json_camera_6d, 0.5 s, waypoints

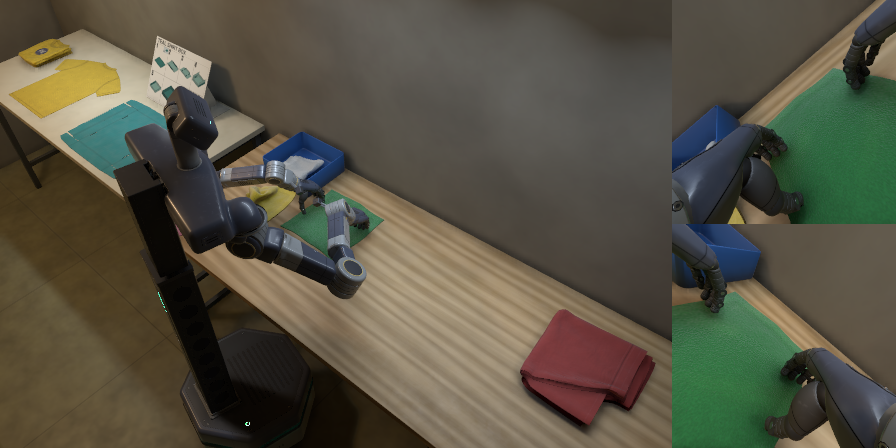R 54 26 2092, -1 69 73, 55 -60 57, 62, tips 15 8 125, 21 85 125, 4 86 125, -13 86 121, -28 88 110. L -88 -65 2198, 11 76 64, -80 45 -39, 62, tips 15 -8 125, 21 -85 126, 4 -85 126, -13 -86 122, -27 -88 109. Base. Camera 2305, -6 -72 -69
{"right": {"position": [0.054, 0.026, 2.092], "rotation": [-0.833, -0.407, 0.373, 0.552, -0.604, 0.574], "gripper": 0.062, "thumb": [0.015, 0.008, 0.125], "index": [0.021, 0.085, 0.125], "middle": [0.004, 0.086, 0.125], "ring": [-0.013, 0.086, 0.121], "little": [-0.028, 0.088, 0.110]}, "left": {"position": [-0.088, -0.065, 2.198], "rotation": [0.583, 0.473, -0.661, -0.805, 0.447, -0.391], "gripper": 0.062, "thumb": [0.015, -0.008, 0.125], "index": [0.021, -0.085, 0.126], "middle": [0.004, -0.085, 0.126], "ring": [-0.013, -0.086, 0.122], "little": [-0.027, -0.088, 0.109]}, "base": [0.000, 0.000, 0.000]}

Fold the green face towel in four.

{"right": {"position": [0.055, 0.037, 2.102], "rotation": [-0.834, -0.407, 0.373, 0.552, -0.605, 0.574], "gripper": 0.062, "thumb": [0.015, 0.008, 0.125], "index": [0.021, 0.085, 0.125], "middle": [0.004, 0.086, 0.125], "ring": [-0.013, 0.086, 0.121], "little": [-0.028, 0.088, 0.110]}, "left": {"position": [-0.088, -0.054, 2.207], "rotation": [0.583, 0.472, -0.661, -0.805, 0.447, -0.391], "gripper": 0.062, "thumb": [0.015, -0.008, 0.125], "index": [0.021, -0.086, 0.126], "middle": [0.004, -0.085, 0.126], "ring": [-0.013, -0.086, 0.122], "little": [-0.027, -0.088, 0.109]}, "base": [0.000, 0.000, 0.000]}
